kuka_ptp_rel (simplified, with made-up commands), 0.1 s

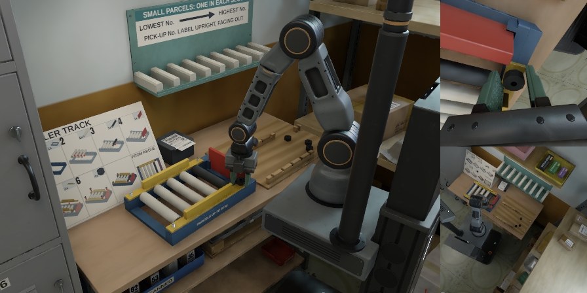R joints -14 20 139 0 20 81, 344 73 78, 0 0 -100, -92 -39 0, 36. Torso joints 484. Base. Camera -284 970 852, 54 -67 -51, -78 -63 1

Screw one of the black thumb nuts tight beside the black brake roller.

PTP_REL {A1 0.00, A2 -0.14, A3 0.05, A4 0.03, A5 0.09, A6 -11.61}
